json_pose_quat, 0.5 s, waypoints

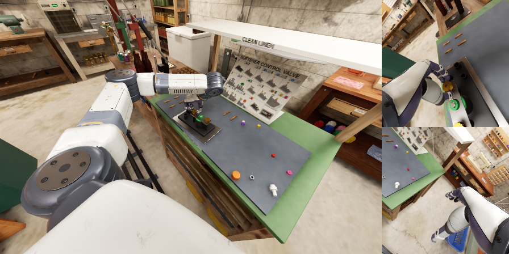R 291 -347 1194, 0 0 -100, 100 0 0, 96, tips 15 -12 123, 21 106 124, 4 106 125, -13 107 122, -28 104 102. L 551 352 961, 0 0 -100, -8 -100 0, 28, tips 15 -25 124, 24 -68 125, 6 -69 125, -10 -40 66, -22 -39 59. Base. Head 37 47. Camera 115 47 1401, 54 41 -73, 60 -80 0
{"right": {"position": [0.291, -0.347, 1.194], "rotation": [0.001, -0.707, -0.707, 0.000], "gripper": 0.096, "thumb": [0.015, -0.012, 0.123], "index": [0.021, 0.106, 0.124], "middle": [0.004, 0.106, 0.125], "ring": [-0.013, 0.107, 0.122], "little": [-0.028, 0.104, 0.102]}, "left": {"position": [0.551, 0.352, 0.961], "rotation": [0.000, 0.999, -0.040, 0.001], "gripper": 0.028, "thumb": [0.015, -0.025, 0.124], "index": [0.024, -0.068, 0.125], "middle": [0.006, -0.069, 0.125], "ring": [-0.010, -0.040, 0.066], "little": [-0.022, -0.039, 0.059]}, "base": [0.000, 0.000, 0.000], "head": [0.646, 0.820]}

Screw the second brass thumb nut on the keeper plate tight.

{"right": {"position": [0.290, -0.346, 1.195], "rotation": [0.000, -0.707, -0.707, 0.000]}, "left": {"position": [0.549, 0.354, 0.961], "rotation": [0.000, 0.999, -0.041, -0.003], "gripper": 0.023, "thumb": [0.014, -0.025, 0.124], "index": [0.024, -0.063, 0.125], "middle": [0.006, -0.064, 0.125], "little": [-0.021, -0.039, 0.059]}, "base": [0.000, 0.001, 0.000], "head": [0.645, 0.820]}
